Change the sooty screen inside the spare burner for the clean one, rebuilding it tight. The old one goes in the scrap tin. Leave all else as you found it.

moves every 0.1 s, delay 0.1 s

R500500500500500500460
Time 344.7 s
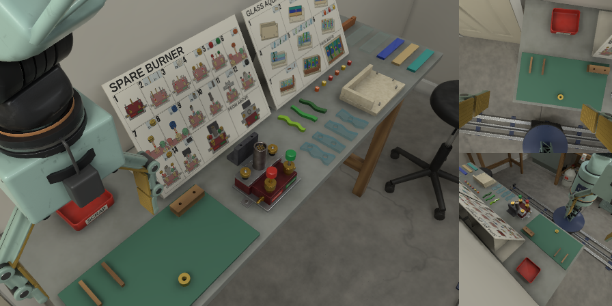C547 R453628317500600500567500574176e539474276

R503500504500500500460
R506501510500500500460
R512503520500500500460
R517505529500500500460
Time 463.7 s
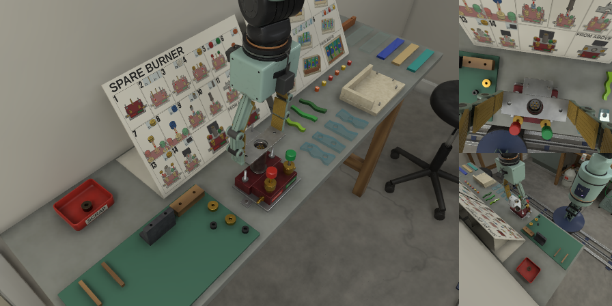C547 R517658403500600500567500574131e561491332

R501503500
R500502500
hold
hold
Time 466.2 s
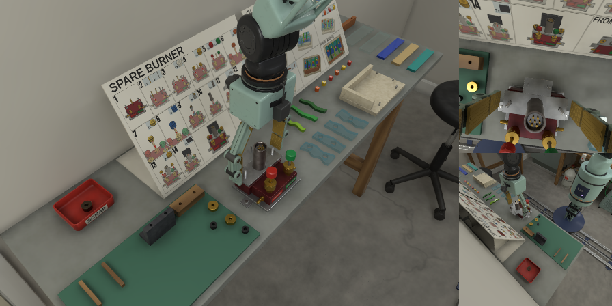C547 R517673403500600500567500574143e557499339

R496456480500491500460
R494458469499489500460
R492464462499488499460
R490476454499488499460
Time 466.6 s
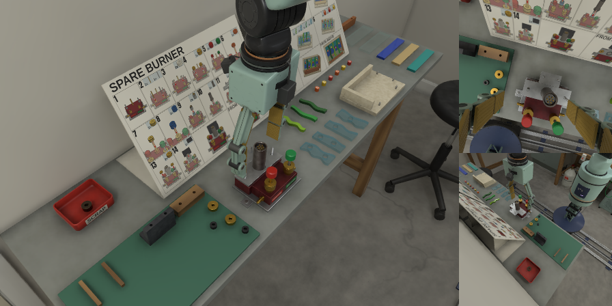C547 R516656393499600501556499583123e561487326

R490487449498489499460
R490501449498489499460
R490515452498488500460
R492531462498488500460
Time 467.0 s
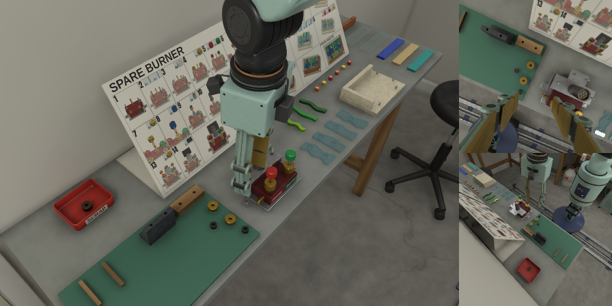C547 R511652371500600502541498591066e560478312

R496543474498489500467
R498547488498489500500
R500541496498488500500
R500532500499488501500
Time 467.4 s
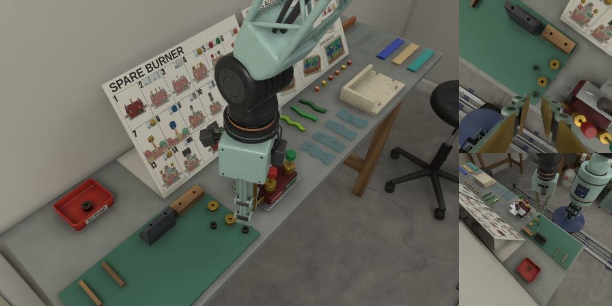C547 R510669362501600501524499597026e551483314

R500523500500490501500
R501511499500494501500
hold
R500500500
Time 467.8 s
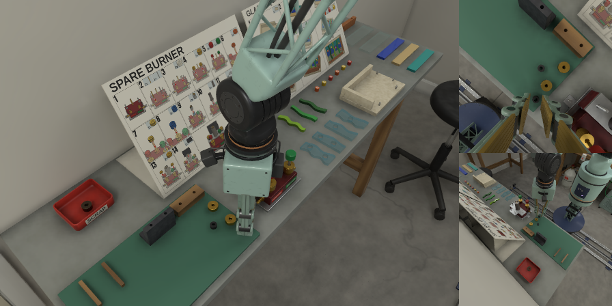C547 R509678362500600500512500599026e547490319

hold
hold
hold
R500505500
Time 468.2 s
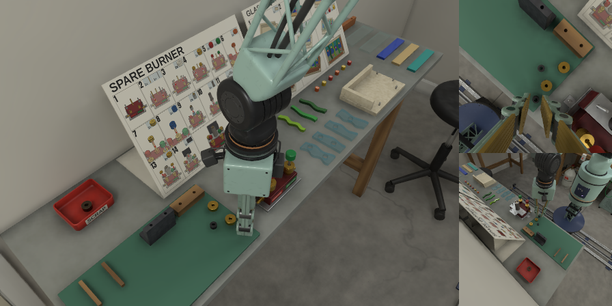C547 R509678362500600500512500599026e547490320

R500511501
R500511501
R500507500
R500503500
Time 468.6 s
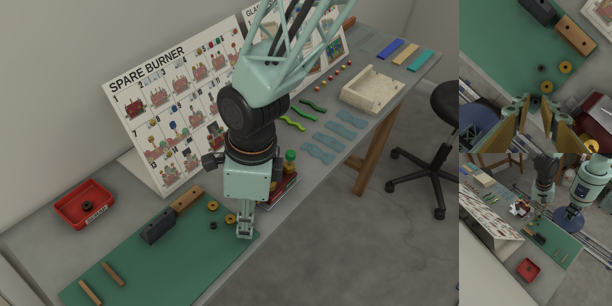C547 R510682362500600500512500599026e545492322

hold
hold
R500499500500500500475
R500500500
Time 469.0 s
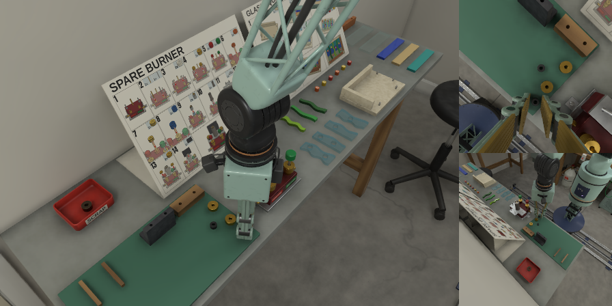C547 R509682362500600500512500599026e545492322

hold
hold
hold
hold
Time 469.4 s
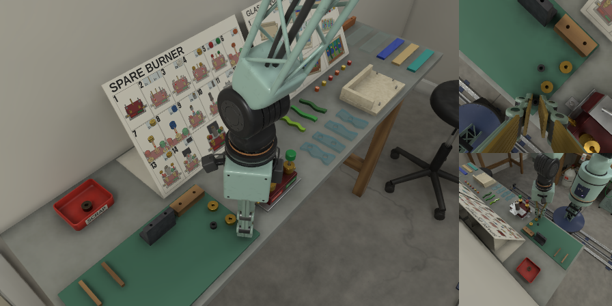C547 R509682362500600500512500599014e545492322

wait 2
R500490501
R501479502500499500500
R503467507500496500500
R505463514500494500500
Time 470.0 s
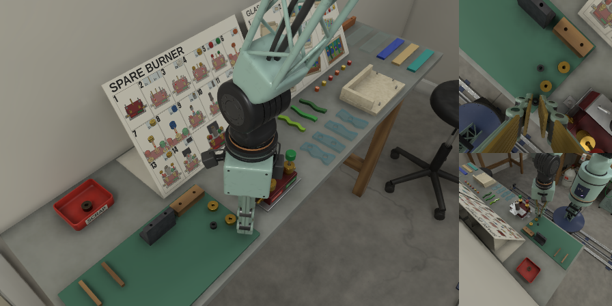C547 R510678362500600500512500599014e547490320

R508461522499492499500
R510463527499492499500
R512468533500492499500
R513472537500492499500
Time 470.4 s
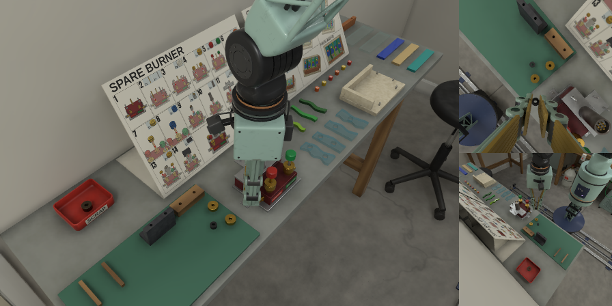C547 R513661371499600500501500600014e557482316

R514478540500492499500
R515483543500492499500
R516489545501492500500
R517494545502491500500
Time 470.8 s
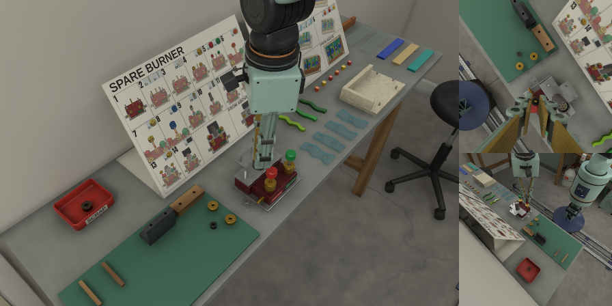C547 R519651388500600499489501599014e564481321

R517504545502491499500
R515514542502492499500
R511526532502492500500
R508533519502492500500
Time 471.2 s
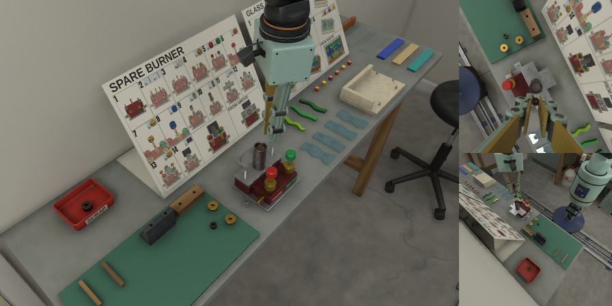C547 R525651407500600498476502597014e568487331

R503531509
R500524503
R500513499
hold
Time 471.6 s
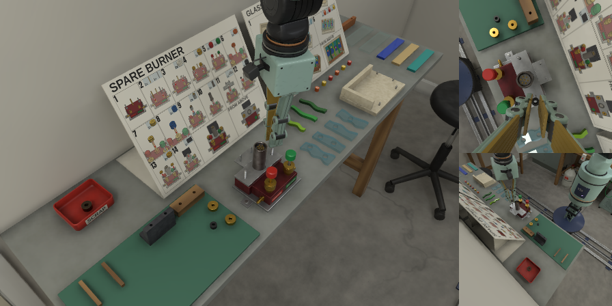C547 R527663412500600499469501595014e566495339

hold
hold
R500503500
R500506500
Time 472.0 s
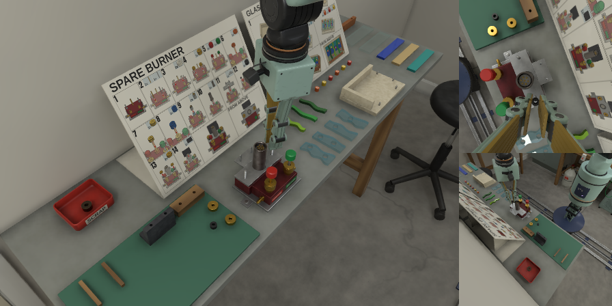C547 R527665412500600500469500595014e566495339

R500508500
R500509500
R500511500
R500513500
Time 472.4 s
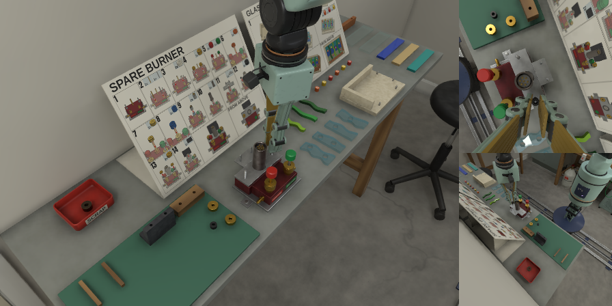C547 R527668412500600500469500595014e565497341

R500512500
R500508500
hold
hold
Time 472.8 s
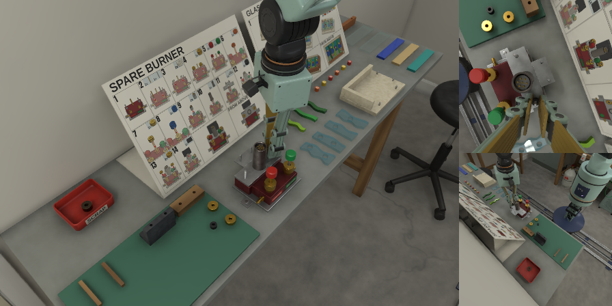C547 R527672412500600500469500595014e564499343

R500501500500500500511
hold
hold
hold
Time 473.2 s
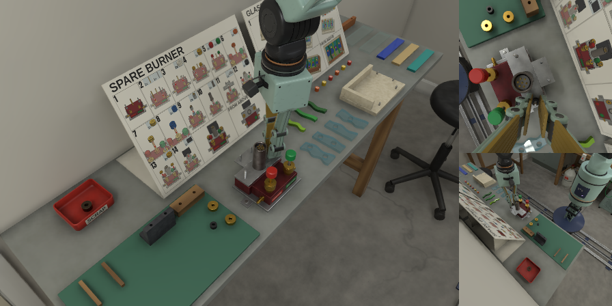C547 R527672412500600500469500595015e564499343

hold
hold
R500493500
R500481500
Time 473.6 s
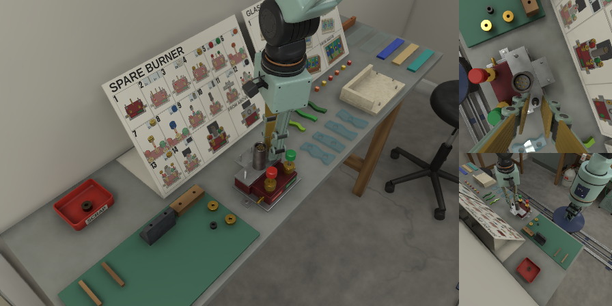C547 R527672412500600500469500595026e564499343

R500467499
R499456499
R493456491499501500500
R483466478499502499500
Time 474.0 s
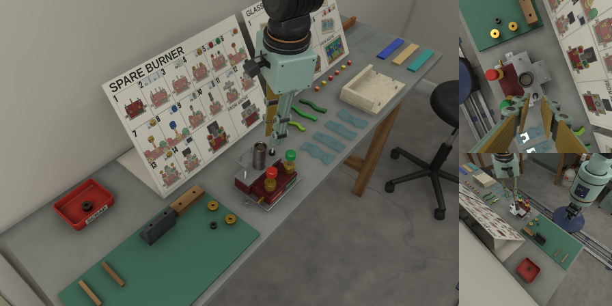C547 R527657411499600501470499595026e567492337

R474483468
R470498462499501499500
R470510460499502500500
R469517460
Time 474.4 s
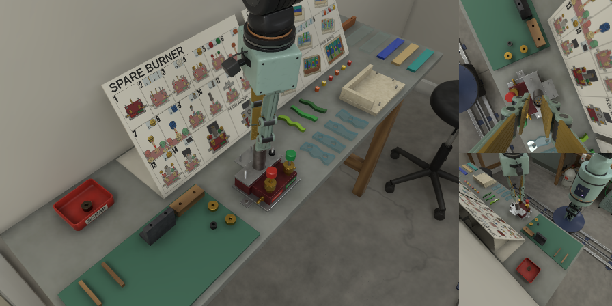C547 R516651397500600501472499596026e564485326

R470520461499501500500
R471523462499501501500
R472526463499501501500
R474528465499501501500
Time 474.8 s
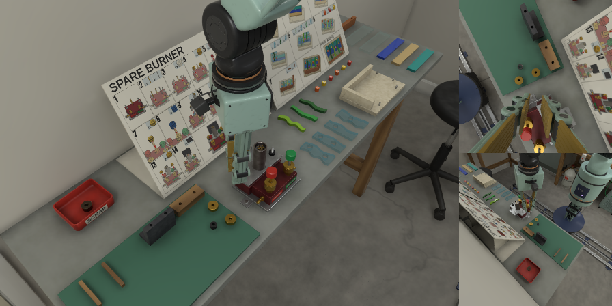C547 R503660380501600501474499597026e553486320

R475529468499502501500
R479528473
R485526479499501501500
R491523487499502501500
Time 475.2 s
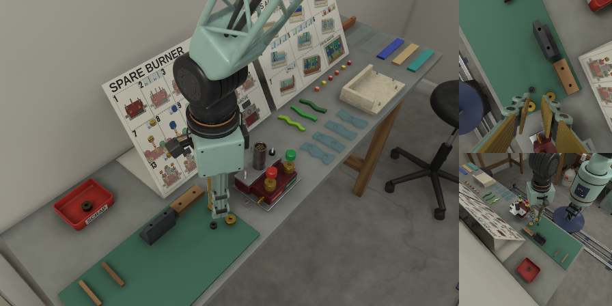C547 R493673367501600501476499597026e542491317

R496515494
hold
R500501500
hold
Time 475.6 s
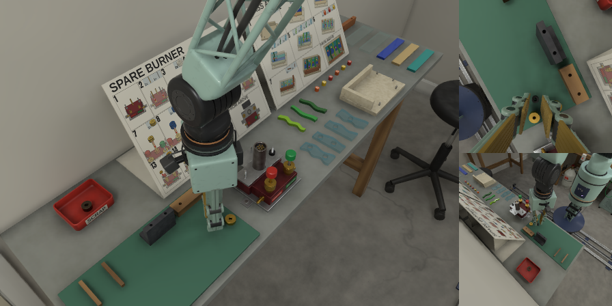C547 R492678365501600501478500597026e537495318

R500500500
R500503500
R500508500
R499511500
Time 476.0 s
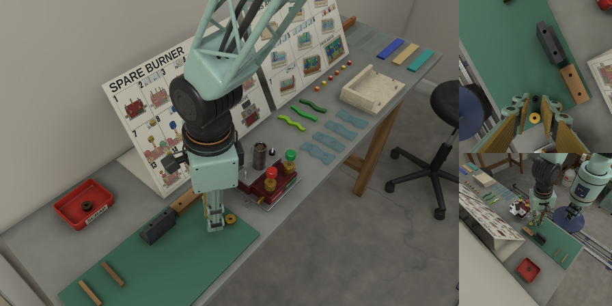C547 R492679365500600500478500597026e538495319

R499509500
R500506500
hold
hold
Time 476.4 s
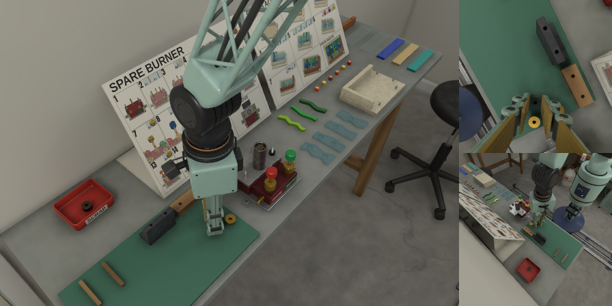C547 R492682365501600500478500597026e536498320

R500499500500500501475
hold
hold
hold
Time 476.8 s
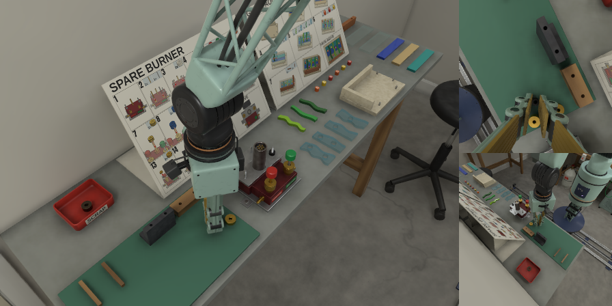C547 R492682365500600500478500597015e536497320

hold
hold
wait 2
R502491503500499500500
R504482507500498500500
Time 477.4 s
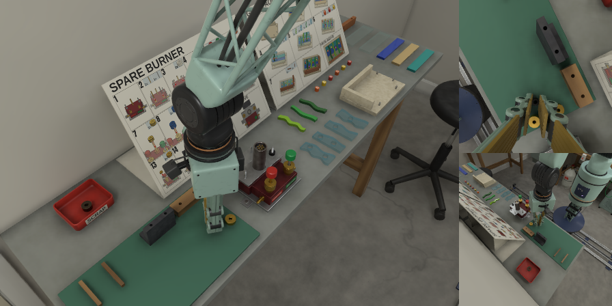C547 R492682365500600500478500597014e536497320

R509477513
R513478519499498499500
R516480523499498499500
R517482526500498500500
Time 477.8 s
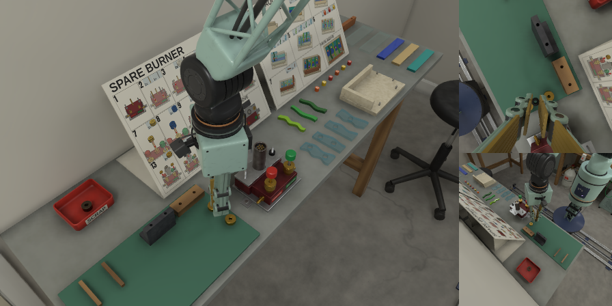C547 R496672371500600500474500597014e542493320

R517485528501498500500
R519486528501498499500
R519489528
R518492528500498499500
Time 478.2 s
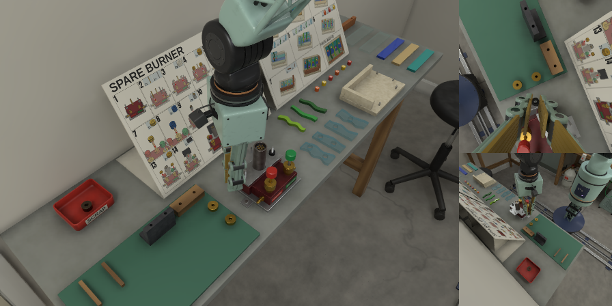C547 R504666383499600500472500596014e550491324

R516497523
R512501517501498499500
R506502509
hold
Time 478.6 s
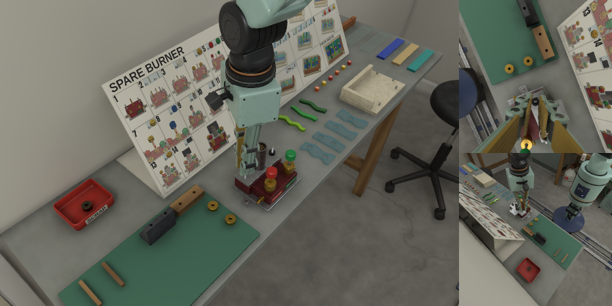C547 R510665392500600499469501595014e555492329

hold
hold
R500502500
R500505500
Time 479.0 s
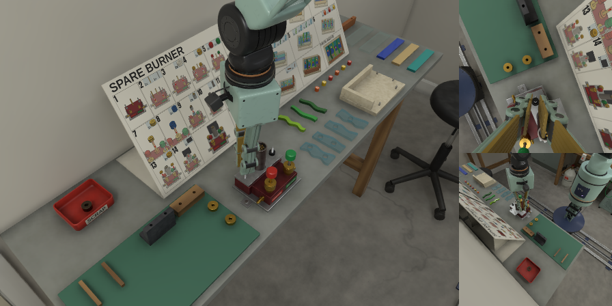C547 R510665392500600500469500595014e555492329

R500508500
R501509500
R501511500
R500513500
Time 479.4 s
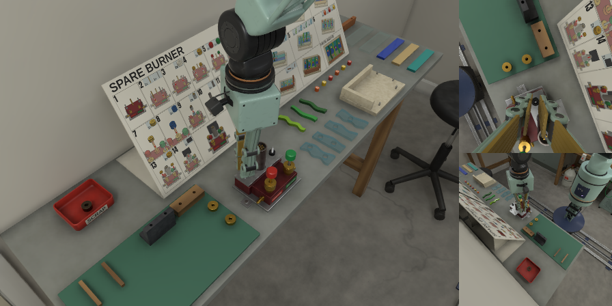C547 R510668393500600500469500595014e554493330

R499511500
R500508500
hold
hold
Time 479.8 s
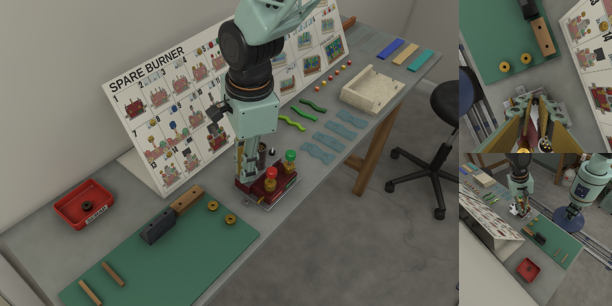C547 R510672393500600500469500595014e552496332

hold
R500501500500500500511
hold
hold
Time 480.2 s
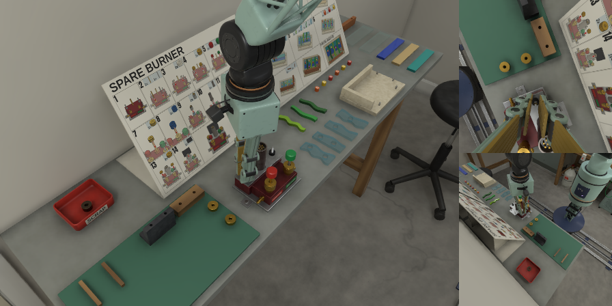C547 R510672393500600500469500595014e553496332

hold
hold
hold
R499493500
R500481500
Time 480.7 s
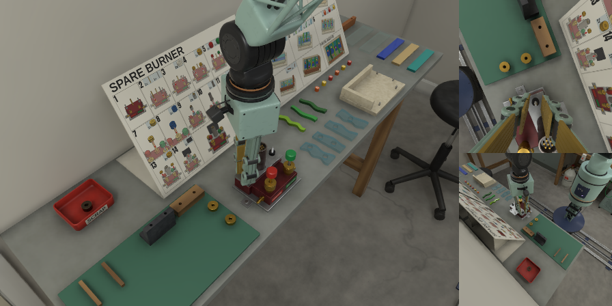C547 R510673392500600500469500595026e552496332

R498476495
R495481486
R492493478499496500509
R491503474499489500500
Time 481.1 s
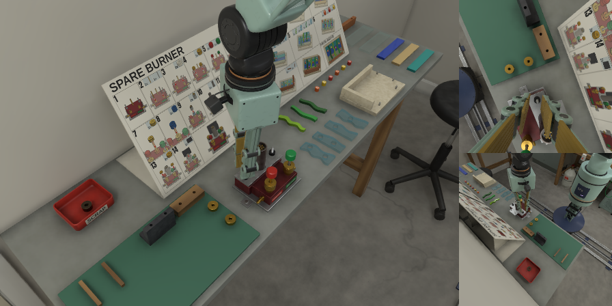C547 R509665390500600501469499595026e554491327

R490511473499484500500
R490515473500483500500
R492516474500483500500
R491518475499483500500
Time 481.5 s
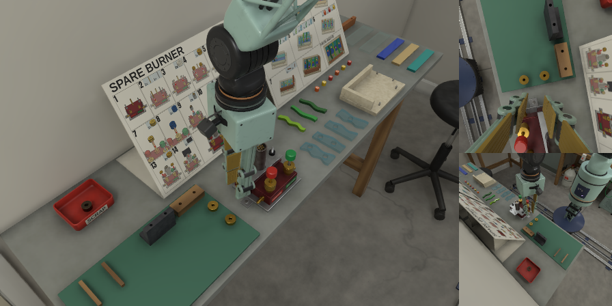C547 R505668378500600501450499587035e550490322

R492518478499483500500
R494515483499483500500
R497510489499487500500
R498505496
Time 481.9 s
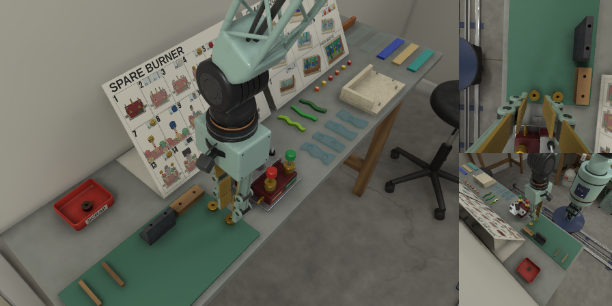C547 R502675369500600501430500571035e544492321

hold
R500500500500500501500
hold
hold
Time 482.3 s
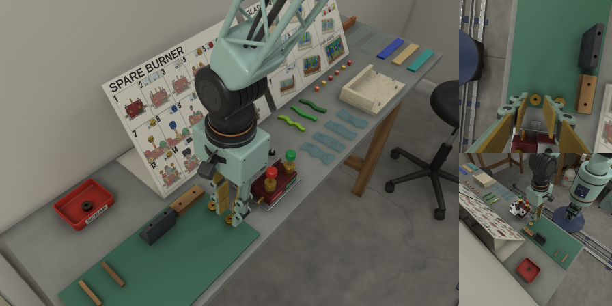C547 R501677368500600500426500567035e544492321

R500508500
R500515500
R500515500
R500508499
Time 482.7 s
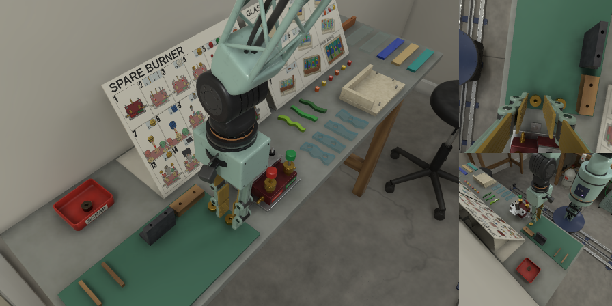C547 R501680368500600500426500567035e543494322

R500503500500500500500
hold
hold
R500499499500500500466
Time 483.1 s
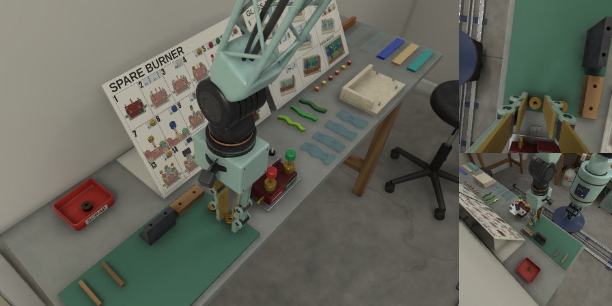C547 R501682368500600500426500567035e541496323

hold
R500500500
hold
hold
